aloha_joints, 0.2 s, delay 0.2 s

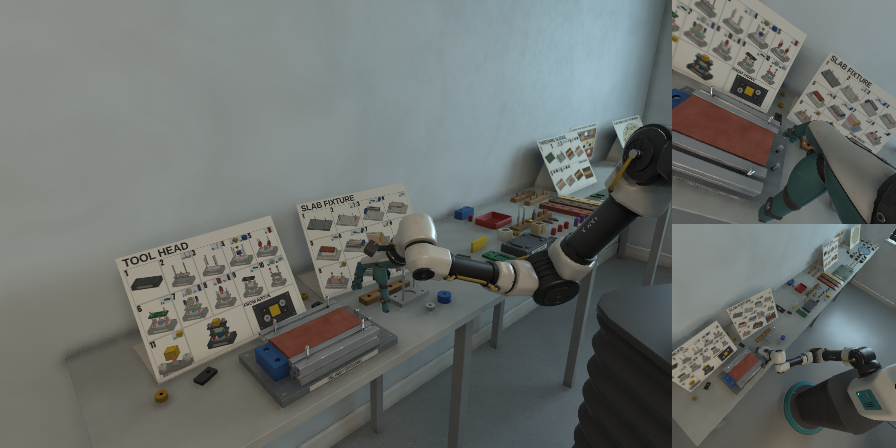R joints 8 27 104 -7 -90 68, 450 -453 143, 14 0 -99, 40 -91 5, 96, tips 15 -12 123, 24 106 124, 6 106 125, -10 40 66, -21 39 60. Torso joints 462. Base. Camera 621 438 664, -10 -93 -35, -99 12 -4
[0.141, 0.467, 1.816, -0.129, -1.569, 1.193, 1.00, 0.015, -0.012, 0.123, 0.024, 0.106, 0.124, 0.006, 0.106, 0.125, -0.010, 0.040, 0.066, -0.021, 0.039, 0.060, 0.462, 0.000, 0.000, 0.000]

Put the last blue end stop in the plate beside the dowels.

[0.140, 0.467, 1.818, -0.130, -1.569, 1.193, 1.00, 0.015, -0.012, 0.123, 0.024, 0.106, 0.124, 0.006, 0.106, 0.125, -0.010, 0.041, 0.066, -0.021, 0.039, 0.060, 0.462, -0.020, -0.033, -0.015]
